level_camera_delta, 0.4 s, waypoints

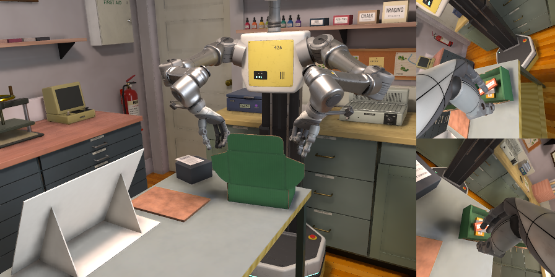R -1 415 1257, 9 96 -28, 76 11 64, 28, tips 15 29 134, 25 73 136, 7 73 135, -12 74 132. L 292 416 1141, -25 96 -14, 11 -11 -99, 15, tips 15 -29 134, 16 -73 136, 7 -47 80, -11 -43 71. Base. Camera 637, -1 30 96, 100 5 0

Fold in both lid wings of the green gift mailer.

R504541487499500500499t499501500i500499500m500500501r500501500 L489540493499500501501t500500500i500500499m500500500r500500500
